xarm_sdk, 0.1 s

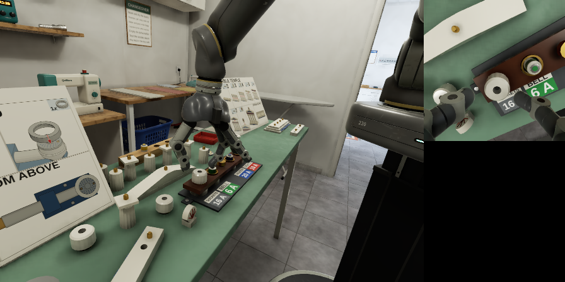R 508 -165 98, 6 -2 -100, -99 -15 -6, 51, tips 0 -38 176, 30 123 158, 0 36 178, -30 125 157. Base. Camera 637 325 340, -29 -89 -34, -96 28 7
arm.set_servo_cartesian([507.7, -165.4, 97.5, -176.8, -1.6, -81.2])
arm.set_gripper_position(286)
arm.move_thumb(0.0, -38.4, 176.1)
arm.move_index(30.3, 123.4, 157.5)
arm.move_middle(0.0, 36.1, 177.9)
arm.move_ring(-30.3, 124.9, 156.8)
base.move(0.0, 0.0, 0.0)

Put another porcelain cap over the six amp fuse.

arm.set_servo_cartesian([508.0, -163.9, 97.4, -177.6, -2.8, -55.2])
arm.set_gripper_position(290)
arm.move_thumb(0.0, -38.7, 176.2)
arm.move_index(30.3, 124.9, 156.6)
arm.move_middle(0.0, 36.2, 177.9)
arm.move_ring(-30.3, 124.8, 156.9)
base.move(0.2, 0.0, 0.0)
